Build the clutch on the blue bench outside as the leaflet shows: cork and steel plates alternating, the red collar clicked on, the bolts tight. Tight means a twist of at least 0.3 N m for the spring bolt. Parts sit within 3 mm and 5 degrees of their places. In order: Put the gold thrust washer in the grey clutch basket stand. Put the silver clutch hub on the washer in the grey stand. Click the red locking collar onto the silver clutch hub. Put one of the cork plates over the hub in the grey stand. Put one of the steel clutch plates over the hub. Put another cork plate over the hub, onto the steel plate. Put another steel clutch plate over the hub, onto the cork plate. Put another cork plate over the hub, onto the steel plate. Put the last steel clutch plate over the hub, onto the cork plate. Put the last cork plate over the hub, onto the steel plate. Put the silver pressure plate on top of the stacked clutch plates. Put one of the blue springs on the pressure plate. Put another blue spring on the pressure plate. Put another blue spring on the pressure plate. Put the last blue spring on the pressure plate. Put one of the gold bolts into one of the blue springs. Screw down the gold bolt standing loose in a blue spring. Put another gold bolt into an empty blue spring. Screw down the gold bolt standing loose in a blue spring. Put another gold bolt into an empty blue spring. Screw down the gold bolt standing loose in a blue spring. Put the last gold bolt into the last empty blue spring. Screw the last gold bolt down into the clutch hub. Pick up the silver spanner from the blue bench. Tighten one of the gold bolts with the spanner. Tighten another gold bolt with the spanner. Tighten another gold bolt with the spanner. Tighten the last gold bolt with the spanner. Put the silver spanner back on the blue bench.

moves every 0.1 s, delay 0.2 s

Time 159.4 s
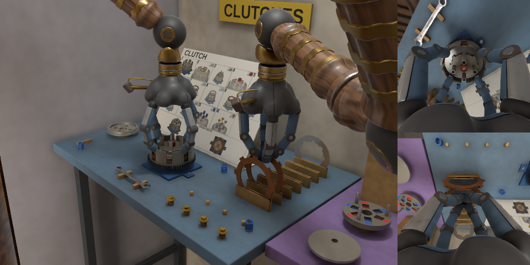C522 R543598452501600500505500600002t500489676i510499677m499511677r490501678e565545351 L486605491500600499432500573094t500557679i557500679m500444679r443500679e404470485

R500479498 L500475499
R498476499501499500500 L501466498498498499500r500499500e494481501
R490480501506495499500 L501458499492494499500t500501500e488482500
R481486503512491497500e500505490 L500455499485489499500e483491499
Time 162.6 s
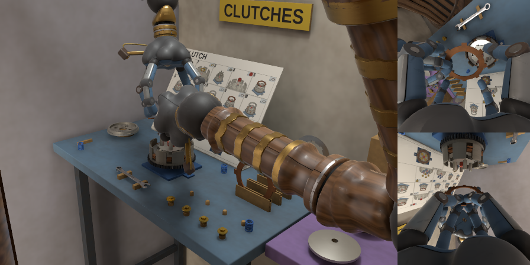C522 R490583473480533592426433508002t500489676i510499677m499511677r490501678e560556319 L486583485508593463416527548126t500573679i572500679m500428679r428500679e392469485

hold
Rt499529477i458506462 Lt500497500i497500500m500503500r503500500
Lt500492500i492500500m500509500r508500500
Rt499529477r545494458 Lt500488500i488500500m500512500r512500500
Rt499529477 Lt500488500i488500500m500512500r512500500
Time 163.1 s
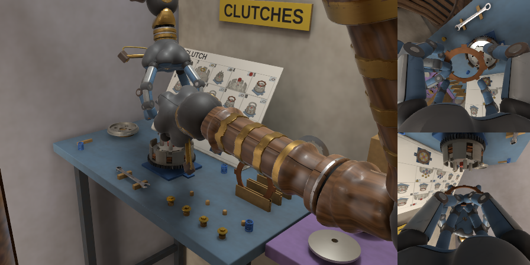C522 R490583473480533592426433508002t500489676i510499677m499511677r490501678e560557319 L486584485508593463416526548120t500569679i570500679m500430679r430500679e392469485

Rt499529478i458506463 Lt500497500i488500500m500511500r498500500
Rt499529478 Lt500496499i492500498m500507499r507500498
Rt499529477 Lt500497499i493500498m500506499r508500498
Rt499529477 Lt500495499i494499498m501507498r510500498
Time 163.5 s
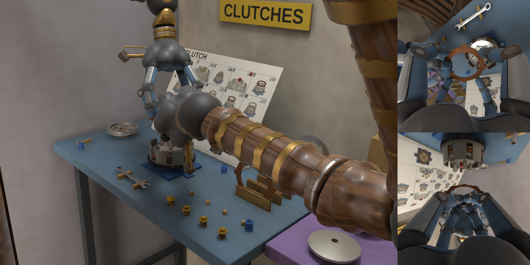C522 R490583473480533592426433508002t500489676i510499677m499511677r490501678e560556320 L486583485508593463416527548099t500559678i558501679m499441679r438500679e392469485

Rt499529477 Li492499498m500508498r510500498
Rt499529477i458507462 L500499498500500500500t500496499i491499498m500510498r511500498
Rt499529478i458507463 Lt500495499i490499498m500511498r513500498
Rt499523484i466506474m500465473r537497471 Li488499497m500512497r514500497
Rt500508495i488502493m500487492r514498492 Lt500493498i487499497m500513497r515500497
Rt500499500i501500500m500501500r499500500 Li486499497m500515497r517500497
Rt500499500 Lt500491498i485499496m501516496r518499496
Rt500499499i501500499m500501499r499500499 Li483499496m501517496r519499496
Rt500499499i501501499m500501499r499499499 Lt500490498i482499496m501518496r521499496
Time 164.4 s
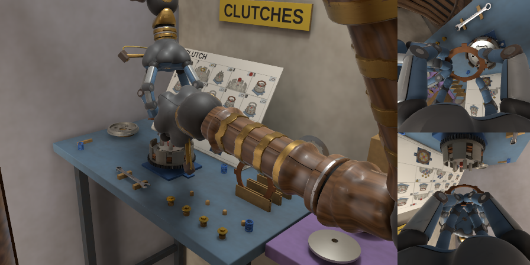C522 R490583473480533592426433507007t500487677i513499678m499514678r487501679e560556319 L486583485509593463416527548098t500558678i559501678m499441679r438501678e392469485

Rt500494500i507501500m500505500r493499500 Lt500489497i481499495m500520495r522499495
Rt500492501i509501501m501506501r491499500 Lt500488497i479499495m500521495r523500495
Rt500492501i509501501m501506501 Lt500487497i478499494m500522494r524500494
Rt500497501i504500501r496499501 Lt500486497i477499494m500523494r526500494
Rt500500501i501500501 Lt500485496i476499493m500525493r527500493
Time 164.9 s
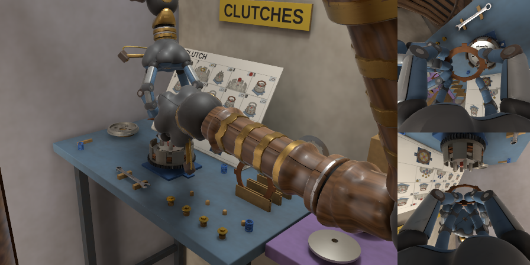C522 R490583473480533592426433508019t500480677i519500678m499518678r480501678e560557319 L486584485508593463416527548098t500558678i559501678m500441679r439500679e392469485

Lt500484496i474499493m500526493r528500493
Lt500483495i473499492m500527492r529500492
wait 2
R501497493
R503495486
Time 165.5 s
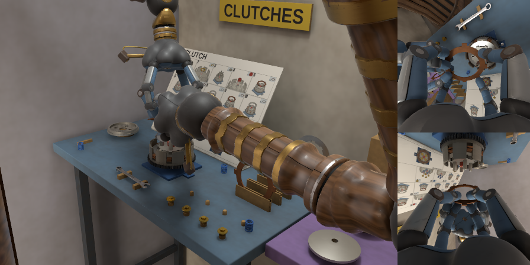C522 R490583473480533592426433508023t500479679i522500679m500521678r478500679e560557319 L486584485508593463416527548097t500558678i559501678m500441679r439500679e392469485

R506492478
R508490473 L500500499
R513491477497502501500 L500502500503502501500
R519494485494505502500 L500506501506504501500
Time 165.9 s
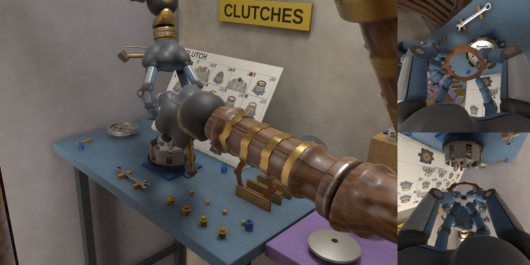C522 R492580464480532592426433508023t500479679i522500679m500521678r478500679e564555313 L486584485509593463416527548097t500558678i559501678m500441679r439500679e392469485

R531499498488509504500 L501513503512508501500
R542503509483512505500 L500519505517512502500
R549504515479515506500 L500521506520514502500e524487503
R554505518477516506500 L499521505519514502500e522488502
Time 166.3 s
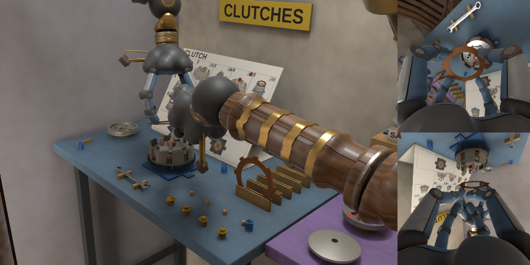C522 R505580463489547588432432528023t500479679i522500679m500521678r478500679e571550314 L486590487503598478422516561097t500558678i559501678m500441679r439500679e396467485

R555504518477517506500 L499515503514510501500e517493501
R555504518477517506500 L499508501509506501500
R554505518477517507500 L499503500505503501500
R555505520477517507500 L500500499502501500500
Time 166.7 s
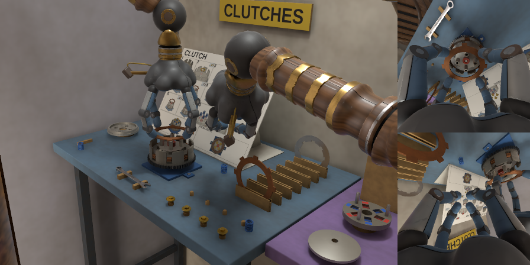C522 R530583470502574568451442565023t500479679i522500679m500521678r478500679e576544330 L486597490500600499433501574097t500558678i559501678m500441679r439500679e403462486

R555505520477517506500e511469554
R554505519477517506500e509464555
R551504518479516506500e504465552
R547504516481514505500e498466549
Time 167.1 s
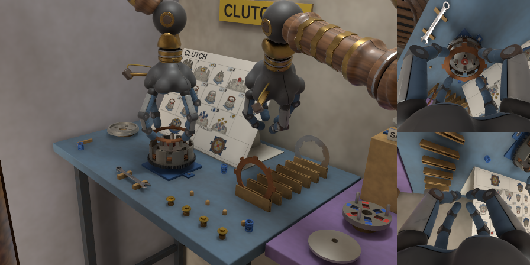C522 R554587477506593537477466591023t500479679i522500679m500521678r478500679e580531352 L486597490500600500433499575097t500558678i559501678m500441679r439500679e404462486

R542504514483513504500e494467547
R537503512485512504500
R532502510487510503500
R524501507491507502500
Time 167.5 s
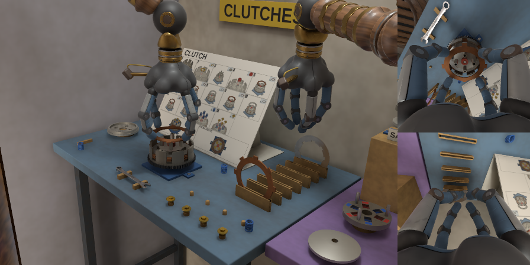C522 R573590483502600510498490600023t500479679i522500679m500521678r478500679e579517372 L486597490500600500433499575097t500558678i559501678m500441679r439500679e403462486

R515501504495504501500
hold
hold
hold
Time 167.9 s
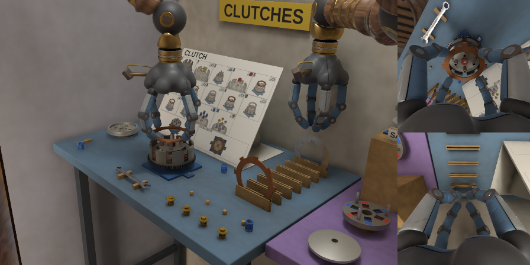C522 R580590485499600500505500600023t500479679i522500679m500521678r478500679e575511381 L486597490500600500433500575097t500558678i559501678m500441679r439500679e403462486

hold
R500503499t500499500i501500500m500502500r499500500 L500503500
R500508499 L501508500
R500515499 L501511499
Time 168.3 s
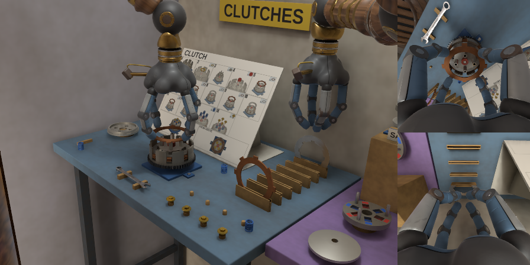C522 R580591485500600500505500600023t500478679i522500679m500521678r478500679e575511380 L486598490500600500433500575097t500558678i559501678m500441679r439500679e403463486

R500518499 L500511499
R500517498 L499510499
R500513498 L499509499
R499507498 L500508498
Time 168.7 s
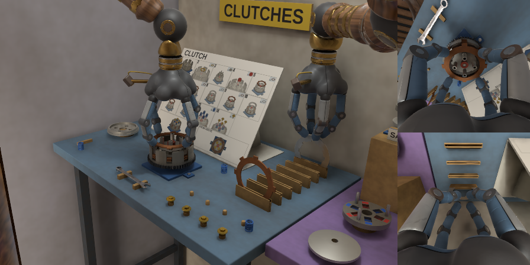C522 R580598486500600500505500600025t500478679i523500679m500523678r477500679e573513381 L486603491500600500433500575097t500558678i559501678m500441679r439500679e404467485

L500507498e501513499
Re498496505 Le499512499
L500500499
L500500498500500500500
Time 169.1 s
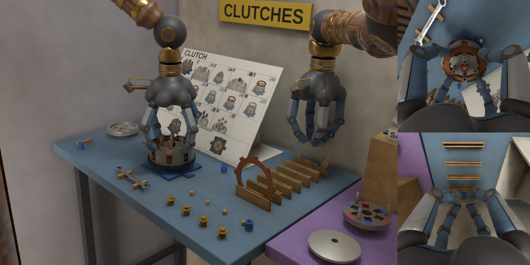C522 R580601485500600500505500600025t500478679i523500679m500523678r477500679e572514381 L486606491500600500433500575097t500558678i559501678m500441679r439501679e404471485

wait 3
Lt500485496i475499493m500525493r527499493
Lt500493498i486499497m500514497r516499497
Lt500502500i499499500m500501500r503499500
Lt500505500i504499500m500496500r498499500
Lt500506501i505499500m500495500
Lt500506501i506499500m501494500
